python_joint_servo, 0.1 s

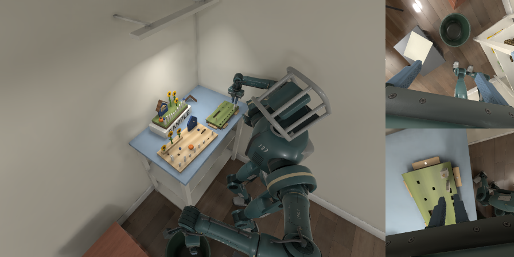R joints 96 144 -92 121 -93 93 -71, 81 -562 119, 1 0 -100, -74 67 -1, 17. L joints -38 129 38 96 119 -81 28, 459 340 240, 0 0 -100, 0 -100 0, 110. Torso joints 411. Base. Camera 427 508 1060, 0 -66 -75, -100 7 -6
right.servo_j([1.672, 2.516, -1.614, 2.115, -1.630, 1.620, -1.237])
right.gripper.move(0.017)
left.servo_j([-0.663, 2.246, 0.658, 1.672, 2.077, -1.409, 0.484])
left.gripper.move(0.110)
torso.move(0.411)
base.move(0.000, 0.000, 0.000)

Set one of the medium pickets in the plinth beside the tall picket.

right.servo_j([1.662, 2.456, -1.622, 2.223, -1.614, 1.615, -1.059])
right.gripper.move(0.020)
left.servo_j([-0.664, 2.246, 0.657, 1.673, 2.076, -1.408, 0.485])
